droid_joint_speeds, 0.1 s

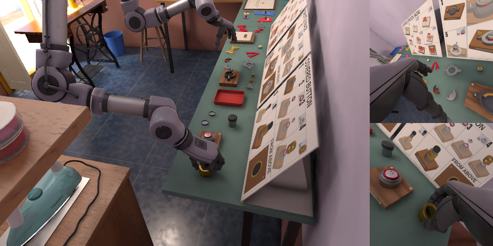R joints -18 31 93 29 -38 3, 375 -454 30, 0 0 -100, 100 0 0, 38, tips 15 19 125, 23 71 125, 5 72 125, -11 40 65, -27 37 59. L joints 3 -2 106 155 80 -142, 487 213 133, 0 0 -100, -77 -64 0, 96, tips 15 12 123, 26 -105 124, 5 -106 125, -16 -106 122, -40 -102 103. Torso joints 644. Base. Camera 390 -1017 696, -9 76 -65, 99 3 -10

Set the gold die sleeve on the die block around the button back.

[0.00, 0.00, 0.00, 0.00, 0.00, 0.00, 0.77, 0.000, 0.000, 0.000, 0.000, 0.000, 0.000, 0.000, -0.010, -0.003, 0.000, 0.000, -0.011, 0.000, 0.000, -0.014, 0.00, 0.00, 0.00, 0.00, 0.00, 0.00, 0.00, 0.000, 0.000, 0.000, 0.000, 0.000, 0.000, 0.000, 0.000, 0.000, 0.000, 0.000, 0.000, 0.000, 0.000, 0.000, 0.000, 0.000, 0.000, 0.00]
